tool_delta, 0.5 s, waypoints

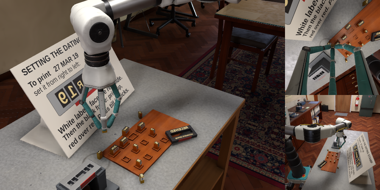R -108 541 667, 1 100 1, 95 0 -33, 7, tips 0 -12 199, 12 8 200, -3 2 198. Base. Camera 650, 0 55 84, 100 0 0

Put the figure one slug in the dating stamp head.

R380521464497504582493t500506498i492493496m506497498 B500500500
